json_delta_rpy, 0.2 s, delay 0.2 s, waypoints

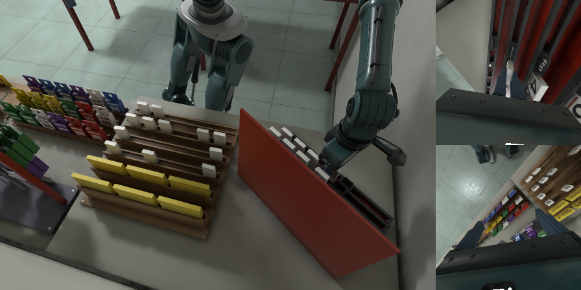R 416 25 374, 0 0 -100, 0 100 0, 110. L 159 705 118, -1 0 -100, 100 -6 -1, 10. Base. Camera 548 776 695, -33 -44 -84, -76 65 -4

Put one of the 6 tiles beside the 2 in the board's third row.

{"right": {"position": {"x": 0.0, "y": 0.1, "z": 0.0}}, "left": {"position": {"x": 0.3, "y": -0.6, "z": -9.0}, "rotation": {"roll": -0.1, "pitch": 0.1, "yaw": 0.8}, "grip": 0.00}, "base": {"forward": 0.0, "left": 0.4, "turn_left": 0.0}}
